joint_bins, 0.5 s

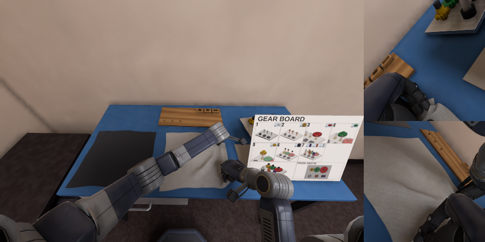R joints -2 -15 11 129 22 -82 -29, 347 -184 885, 0 0 -100, 92 40 0, 0, tips 10 56 117, 20 40 121, 3 64 125, -12 50 121, -28 53 109. L joints -28 54 -41 43 9 -57 39, 561 -202 853, 3 -2 -100, -92 39 -3, 15, tips 16 -33 122, 20 -62 123, 4 -64 124, -13 -63 122, -27 -66 109. Torso joints 615. Base. Head 0 46. Camera 113 -1 1478, 70 0 -72, 0 -100 0

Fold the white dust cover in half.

128 128 128 128 128 128 128 0 128 128 128 128 128 128 128 128 128 128 128 128 128 128 128 128 128 128 128 128 128 128 50 127 136 131 128 127 129 128 130 129 128 133 128 128 133 128 128 128 128 128 128 128
